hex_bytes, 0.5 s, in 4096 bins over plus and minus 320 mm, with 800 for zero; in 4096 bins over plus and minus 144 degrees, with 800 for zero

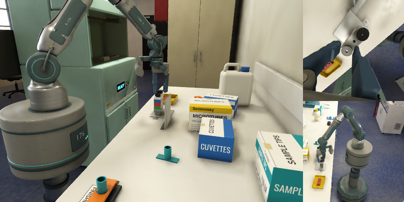R 27 280 1074, 1 100 1, -98 1 -19, 35. Camera 399, 0 30 95, 100 1 0

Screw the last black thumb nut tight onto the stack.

8657C78047FA7FE4879C3
